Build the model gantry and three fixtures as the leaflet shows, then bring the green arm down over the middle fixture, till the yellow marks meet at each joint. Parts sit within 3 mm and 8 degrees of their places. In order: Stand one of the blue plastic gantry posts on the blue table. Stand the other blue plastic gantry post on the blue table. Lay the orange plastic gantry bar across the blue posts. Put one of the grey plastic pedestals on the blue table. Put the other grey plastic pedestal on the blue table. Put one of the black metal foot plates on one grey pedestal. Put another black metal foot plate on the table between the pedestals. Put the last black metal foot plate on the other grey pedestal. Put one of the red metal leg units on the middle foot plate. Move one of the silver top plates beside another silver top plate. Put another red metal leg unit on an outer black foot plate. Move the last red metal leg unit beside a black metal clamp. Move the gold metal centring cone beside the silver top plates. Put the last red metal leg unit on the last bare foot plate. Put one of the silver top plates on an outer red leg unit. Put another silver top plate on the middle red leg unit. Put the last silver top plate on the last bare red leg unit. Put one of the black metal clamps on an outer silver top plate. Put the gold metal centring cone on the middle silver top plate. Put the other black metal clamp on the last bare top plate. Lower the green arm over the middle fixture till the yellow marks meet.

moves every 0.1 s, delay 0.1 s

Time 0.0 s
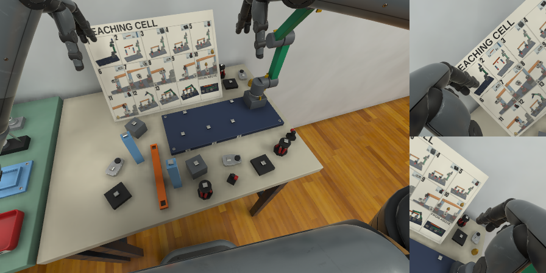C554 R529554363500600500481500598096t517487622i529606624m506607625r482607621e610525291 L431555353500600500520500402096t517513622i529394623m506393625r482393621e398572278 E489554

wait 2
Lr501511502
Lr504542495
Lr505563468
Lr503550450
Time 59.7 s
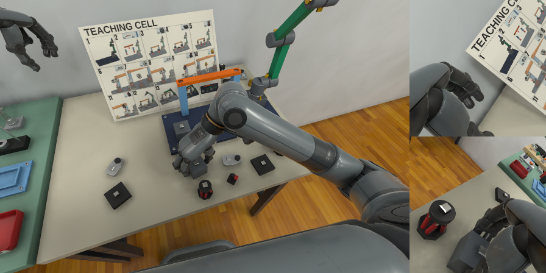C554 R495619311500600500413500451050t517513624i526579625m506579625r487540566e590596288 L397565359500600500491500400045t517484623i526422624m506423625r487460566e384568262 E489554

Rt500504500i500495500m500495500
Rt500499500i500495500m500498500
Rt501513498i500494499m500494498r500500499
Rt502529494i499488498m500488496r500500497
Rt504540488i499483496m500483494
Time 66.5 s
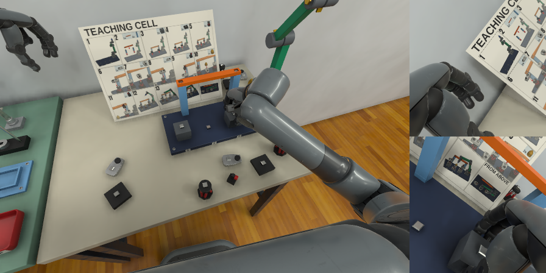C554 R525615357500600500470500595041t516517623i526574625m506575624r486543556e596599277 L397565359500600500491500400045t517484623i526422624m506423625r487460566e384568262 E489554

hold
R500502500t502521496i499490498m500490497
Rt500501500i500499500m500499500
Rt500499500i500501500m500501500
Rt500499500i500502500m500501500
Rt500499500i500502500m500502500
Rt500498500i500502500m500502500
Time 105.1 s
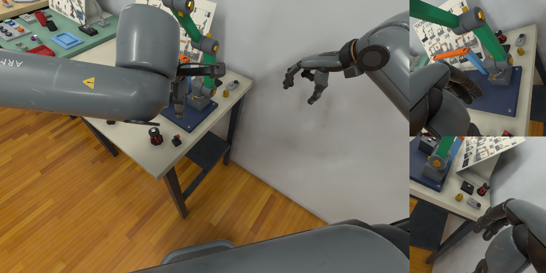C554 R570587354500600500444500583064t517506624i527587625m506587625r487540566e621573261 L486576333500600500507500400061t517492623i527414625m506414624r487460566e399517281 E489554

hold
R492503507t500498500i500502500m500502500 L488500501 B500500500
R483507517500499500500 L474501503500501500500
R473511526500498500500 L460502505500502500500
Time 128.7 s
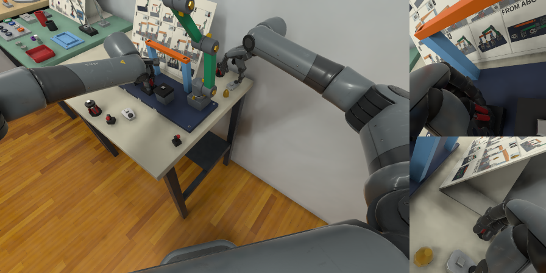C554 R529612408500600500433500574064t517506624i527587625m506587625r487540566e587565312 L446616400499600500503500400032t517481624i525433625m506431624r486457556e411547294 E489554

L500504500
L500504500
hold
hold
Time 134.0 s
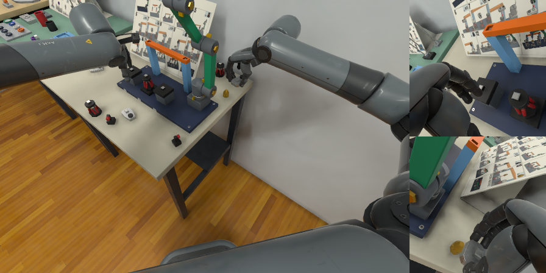C554 R530603386501600501431500572029t516523623i525569625m506569624r487542556e604560300 L429597390500600501530501405063t517493623i527414624m506413624r487460566e397534284 E489554

R490490443499492501500 L449515471499474500500
R479495446499490500500 L452515472499478500500
R468499451499489500500 L458513475500483500500e486499482
R459503459499489500500 L469510482500489500500
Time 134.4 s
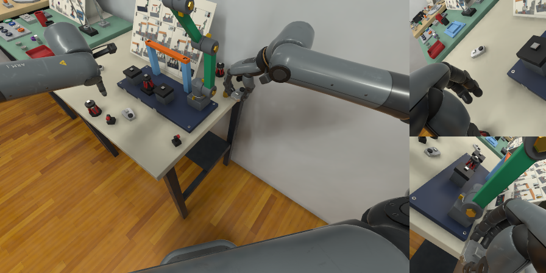C554 R525598362500600502423499564029t516523623i525569625m506569624r487542556e614553290 L407602377500600500563500423063t517493623i527414624m506413624r487460566e388536274 E489554

R452506468500490500500 L480506489499494500500
R447509481500491500500 L491504495499497500500
R444511492500491500500
R442512499500492500500
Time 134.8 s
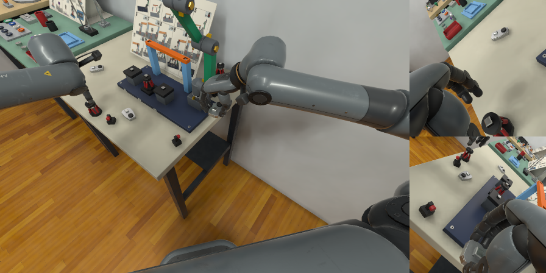C554 R505601348500600502414499552029t516523623i525569625m506569624r487542556e607561297 L398605372501600500572500431063t517493623i527414624m506413624r487460566e385535270 E489554

R442512503500492500500
R442513504501491501500
R443515505501489501500
R443517505501488501500e450506520
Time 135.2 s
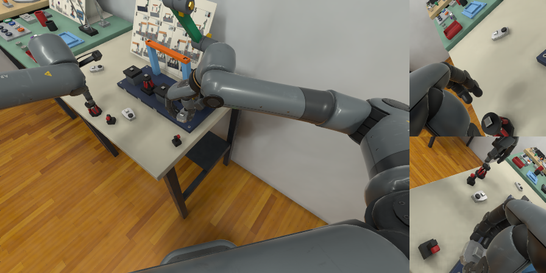C554 R480606348500600501408500540029t516523623i525569625m506569624r487542556e587571310 L398606372500600500572500431063t517493623i527414624m506413624r487460566e385535270 E489554

R445517505501487501500
R450516505501486501500
R457514504500488501500
R468511503500491501500
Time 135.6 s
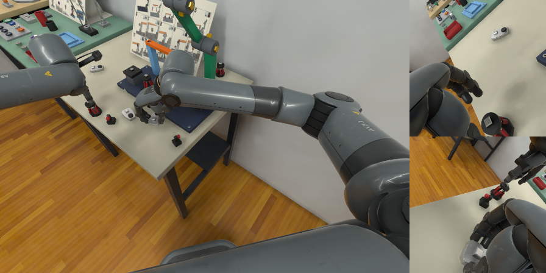C554 R456614350500600502402500521029t516523623i525569625m506569624r487542556e565573317 L398606372500600500572500431063t517493623i527414624m506413624r487460566e385535270 E489554

R480509502501493501500
R492510502t507538485m500481493r500501500
R498512501
R500512501
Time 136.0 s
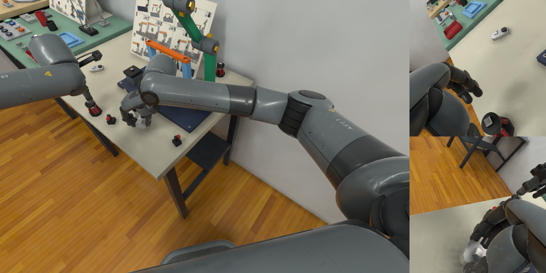C554 R447619351500600502401499511029t517523623i525569625m506569624r487542556e554573318 L398606372500600500572500431063t517493623i527414624m506413624r487460566e385535270 E489554

R501510500
R501507500
R500505500
R500503500
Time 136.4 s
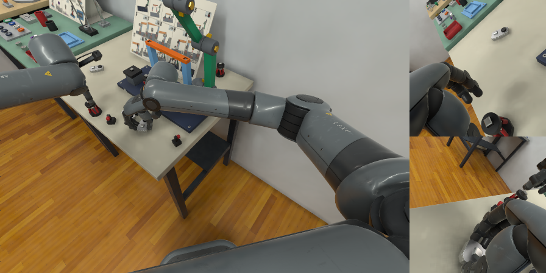C554 R447623351499600502401499511029t519522623i525569625m506568624r486543556e554575318 L398606372500600500572500430063t517493623i527414624m506413624r487460566e385535270 E489554

hold
Rt503538485
hold
hold
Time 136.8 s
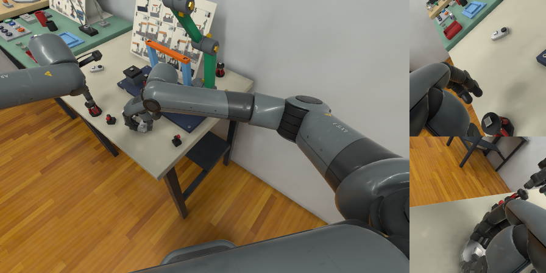C554 R446624351499600502401499511029t518522623i525569625m506568624r486543556e554575317 L398606372500600500572500430063t517493623i527414624m506413624r487460566e385535270 E489554

Rt502526492i499486496m500488495
Rt501506499i500497499m500497499
R500499500t501499500i500501500m500501500
Rt501499500i500501500m500501500
Rt500499500i500502500m500501500
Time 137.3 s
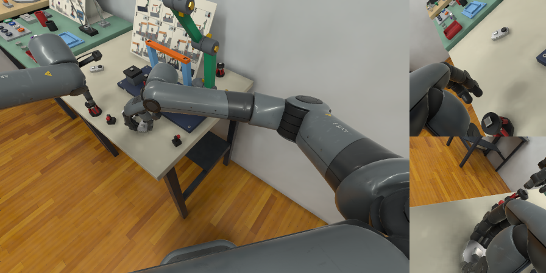C554 R446624351499600502401499511032t518521624i526570625m506569625r486543556e554575317 L398606372500600500572500430063t517493623i527414624m506413624r487460566e385535270 E489554

Rt500498500i500502500m500502500
Rt500494500i501506500m500506500r500499502
Rt499495500m500507500r500498506
Rt499498500m500505500r500497507
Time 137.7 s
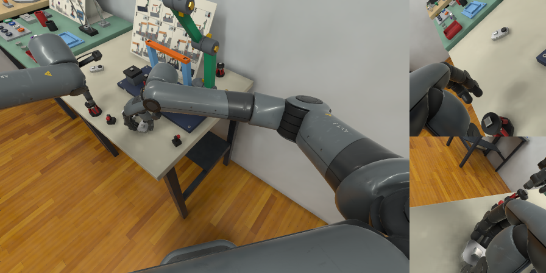C554 R446624351499600502401499511039t518518624i526573625m506573625r486542557e554575317 L398606372500600500572500430063t517493623i527414624m506413624r487460566e385535270 E489554

Rr500499506 L500502500t500498500i500502500m500503500
Rr500500504 L498510501t500494500i500503500m500502500
Rr500500503 L497518502t500498500i500502500m500502500
Rt500501500r500500502 L498524501500499500500
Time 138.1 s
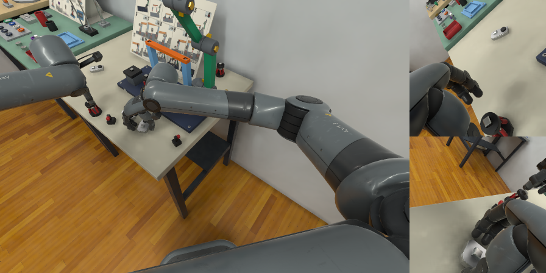C554 R446624351499600502401499511045t517515624i526577625m506577625r487540565e554575318 L397607372500600500572500430059t517491623i527415624m506415624r487460566e385536270 E489554

L500526500
L500526500
L500524500
L500521500
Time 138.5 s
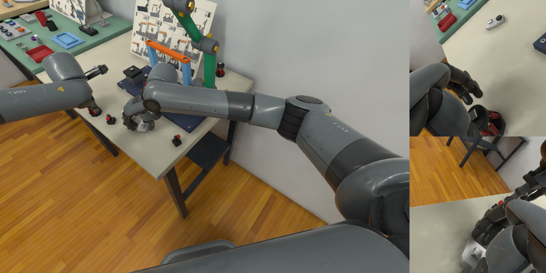C554 R446624351499600502401499511045t517516624i526577625m506578625r487540567e554575317 L397618372500600500572500431058t517490623i527416624m506415624r487460566e386541272 E489554

L499516500e502505503
L501509499
L501504499
Lm500500501
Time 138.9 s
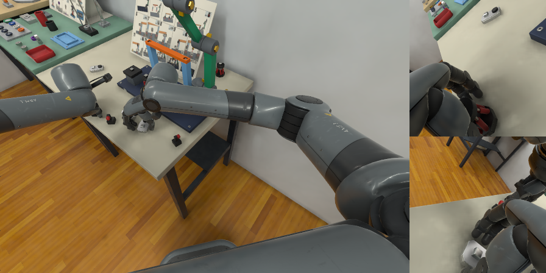C554 R446623351499600502401499511045t517516624i526577625m506578625r487540567e554575318 L397624373500600500572500431058t517490623i527416624m506415624r487460566e387544273 E489554

hold
Lt500497500i500504500m500503501
Lt500495500i499506500m500505500
Lt500495500
Lt500495500i500505500m500505500
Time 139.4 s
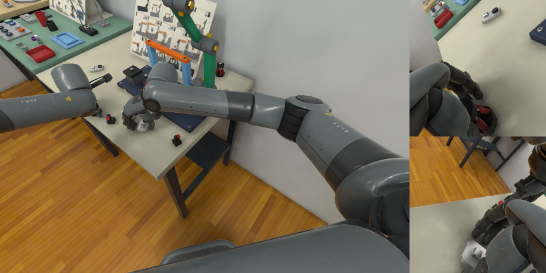C554 R446623352499600502401499511045t517516624i526577625m506578625r487540567e554575318 L397624373500600501572501431053t517489623i527420624m506418624r487460566e387544273 E489554

Li500505500m500504500
Lt500495500m500504500
Li500504500m500504500
Lt500495500i500505500m500504500
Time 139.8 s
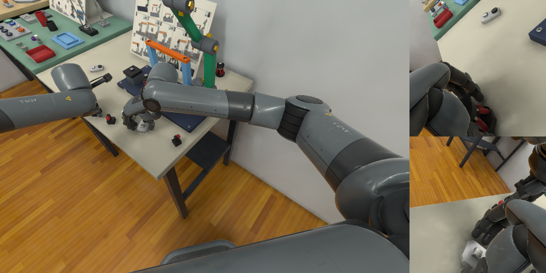C554 R446623351499600502401499511045t517516624i526577625m506578625r487540567e554575318 L397624373500600501572500431046t516486623i526424624m506423624r487460566e387544273 E489554

Lm500504500
Lt501495500i500505500m500504500
Lt501495500i500504500m500504500
Lt501495500i500505500m500504501
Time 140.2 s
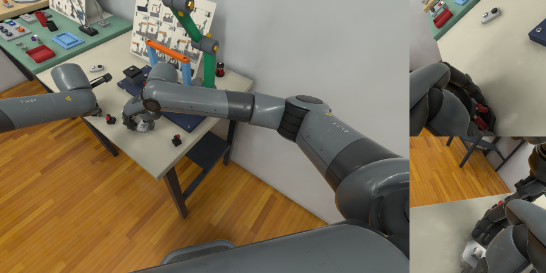C554 R446623352499600502401499511045t517516624i526577625m506578625r487540567e554575318 L397624373500600501572500431039t516483624i526427625m506428624r487460566e386544273 E489554

Lt501500500m500499500
Li500505500
Lt501490499i500504499m500504499
Lt502474494i499510497m500512496r500500498
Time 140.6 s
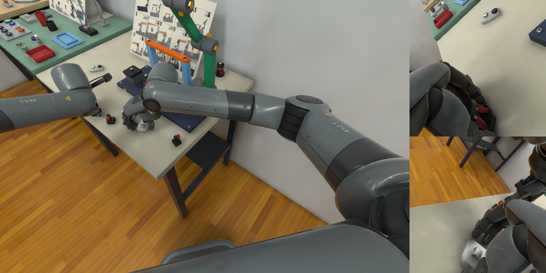C554 R446623351499600502401499511045t517516624i526577625m506578625r487540567e554575318 L397624373500600501572500431038t517484624i526430625m506428624r487460566e387544273 E489554

Lt503462488i499517495m500518494r500500497
Lt504461486i499517494m500518493r500500497
Li499518495m500519493r500500497
Lr500500497
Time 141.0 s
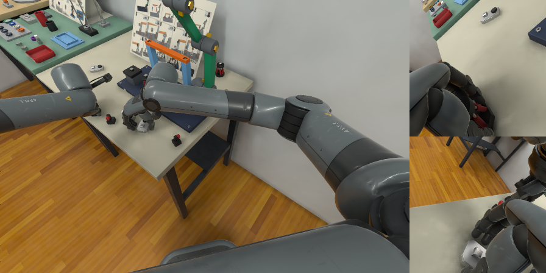C554 R446623351499600502401499511045t517516624i526577625m506578625r487540567e554575318 L397624373501600500572500431032t517479623i525432624m506429624r487460563e386544273 E489554

Lm500520493r500500497
Lr500500497
hold
R500498501t499497500i500503500m500503500 Lt503462486r500499498
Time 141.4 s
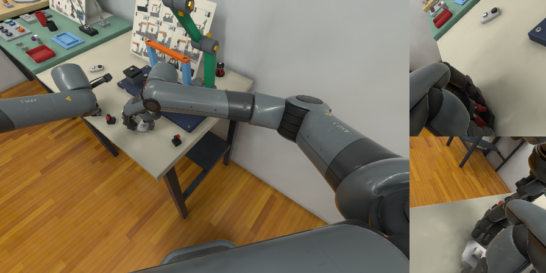C554 R446623352499600502401499511045t517516624i526577625m506578625r487540567e554575318 L397624373500600501572500431032t517479623i525432624m506430624r487460559e386544273 E489554

R500489501t499494500i501506500m500506500
R502479500 L500501499
R509470499499503500500 L503492500499501500500r500499499
R521467497499506500500 L509482502500504500500
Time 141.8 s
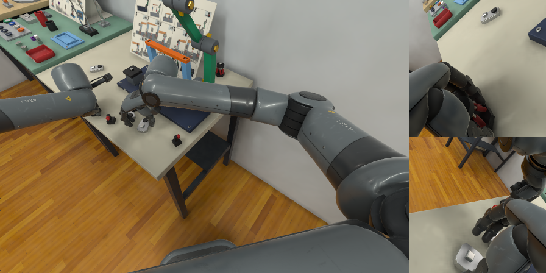C554 R447617351499600502401499511055t516511624i527583625m506583625r487540567e555573318 L397624372500600500572500431032t516479623i525432624m506429625r487459558e387544273 E489554

R540471495500510500500 L525476506500513500500t504466489i499516496m500519493r500499499
R556479493500514500500e554493491 L538477509500521500500t503474493i499512497m500516494r500499499
R563486494500514500500 L543480510500527500500t504470491i499514496m500518493
R564491495500512500500 L541483510500529500500t504466489i499516495m500519492e503490503
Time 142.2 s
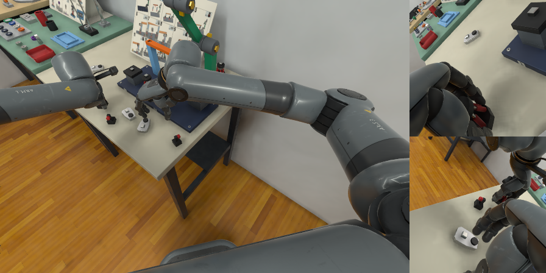C554 R466606349499600503404498528056t516510624i527583625m506583625r487540567e571570317 L409615375500600500555500416032t516479623i525432625m506429625r486457557e387540273 E489554

R563492495501509500500 L537486509500529499500t505462486i499518494m500521491e504490504
R564491496501508499500 L535486508500530499500e504492504
R564492499501508499500 L535486508500530500500e506492506
R563492503501508500500 L534486508500530499500
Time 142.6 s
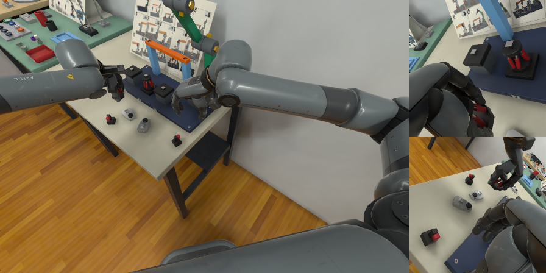C554 R493602347499600505409497541056t516510624i527583625m506583625r487540567e597566305 L425609379500600499513499401032t516479623i525432624m506429624r486457556e389537275 E489554

R562494511501508500500 L534487508500530499500
R558496520501509500500 L535487508500530499500
R551497533501511499500 L536485509500530500500
R542499544501513499500 L537485510500529500500
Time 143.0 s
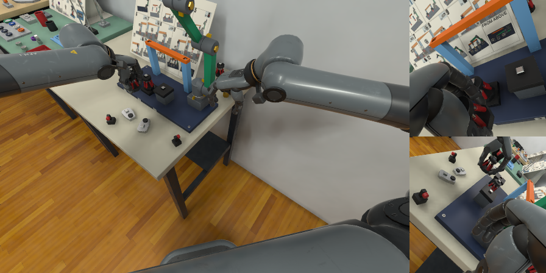C554 R519599354499600508415495553056t516510624i527583625m506583625r487540567e614554289 L440603383500600499468499405031t516479623i525432624m506429624r486457556e393534280 E489554

R531501553502514500500 L538486510500526500500
R520502559502513500500 L536487509500523499500
R509503562502512499500 L529488507500517499500e520502515
R501504563502511499500 L520492504500510500500
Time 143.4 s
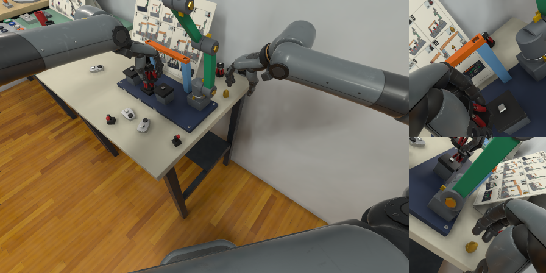C554 R531599377501600509427494568056t516510624i527583625m506583625r487540567e612555291 L456597387500600499436499423031t516479623i525432624m506429625r486457556e402536288 E489554

R495505563503510499500 L510496502500505500500
R492505563503511499500
R487505563502513499500e452506535
R484505560501515499500
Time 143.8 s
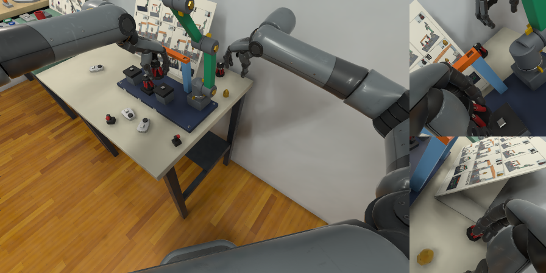C554 R530601405503599511440493579056t516510624i527583625m506583625r487540567e597562306 L460596388500600499431499428031t516479623i525432624m506429625r486457556e406536291 E489554

R480505552501519499500 L500499500
R478506541502522499500
R481504527502519499500
R487502515502514499500
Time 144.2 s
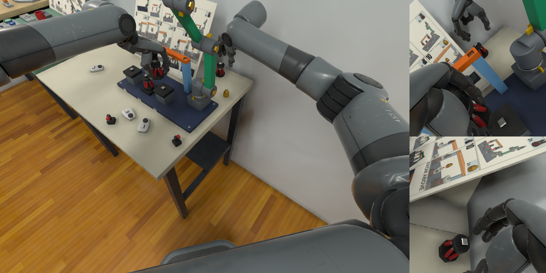C554 R522604425507599509464494593056t516510624i527583625m506583625r487540567e573563319 L460596388500600499431499427031t516479623i525432624m506429625r486457556e406536291 E489554

R493501506
R497500502501502500500
hold
hold
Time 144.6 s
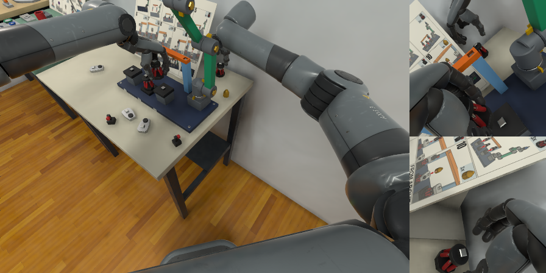C554 R520605428508599509473493596056t516510624i527583625m506583625r487540567e565562321 L460596388500600499431499427031t516479623i525432624m506429625r486457556e406536291 E489554

R499500499
hold
L502503498
L504508495501502500500
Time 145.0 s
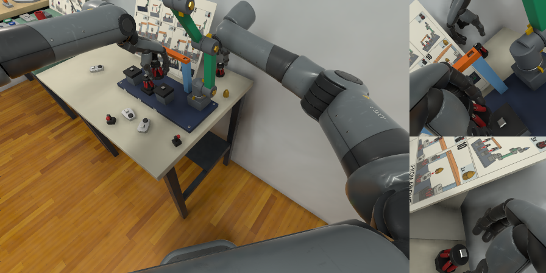C554 R520605428508599509473493596056t516510624i527583625m506583625r487540567e565562321 L460596388500600499431499427031t516479623i525432624m506429625r486457556e406536291 E489554

L505512494501503500500
L506513493501503499500
L505514494
L503512497
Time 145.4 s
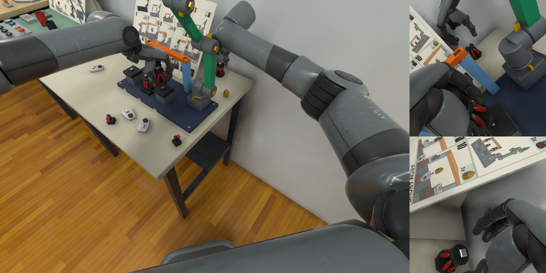C554 R520605428508599509473493596056t516510624i527583625m506583625r487540567e565562321 L463601385501600500429501430031t516479623i525432624m506429625r486457556e405538290 E489554

L501509498
L500507499
L500505500
L500503500
